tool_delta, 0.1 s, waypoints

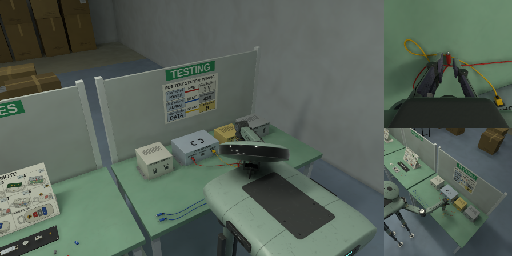R 293 1103 1484, 1 100 -7, -100 0 -5, 21. Base. Camera 1966, -1 50 87, 100 2 0

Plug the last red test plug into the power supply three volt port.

R499500520500501499500 B500500500
